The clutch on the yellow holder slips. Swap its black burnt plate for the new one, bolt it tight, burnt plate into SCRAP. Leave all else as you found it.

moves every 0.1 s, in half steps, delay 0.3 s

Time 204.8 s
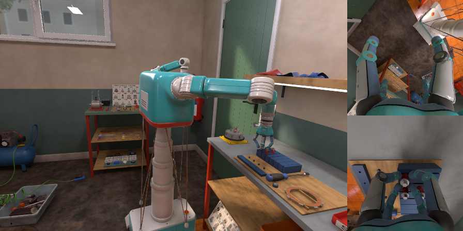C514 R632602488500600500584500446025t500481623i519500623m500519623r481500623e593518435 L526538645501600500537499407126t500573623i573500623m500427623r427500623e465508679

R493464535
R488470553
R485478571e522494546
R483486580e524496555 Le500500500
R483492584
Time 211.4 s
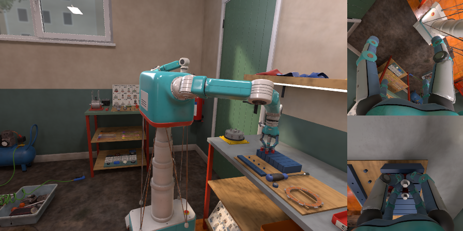C514 R641603490500600500584500446012t500487623i513500623m500513623r487500622e596521442 L526538646501600500537499407126t500573623i573500623m500427623r427500623e465507679

Rt500501500i499500500m500499500r501500500
Rt500499500i501500500m500501500r499500500
Rt500498500i502500500m500502500r498500500
Rt500496500i503500500m500503500r496500500
Rt500495500i504500500m500504500r495500500
Rt500495500i505500500m500504500
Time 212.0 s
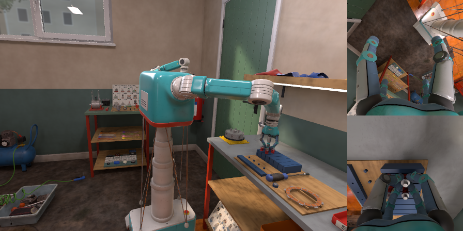C514 R641603490500600500584500446015t500486623i514500623m500515623r486500623e596521442 L526538646501600500537499407126t500573623i573500623m500427623r427500623e465507679

hold
hold
hold
hold
hold
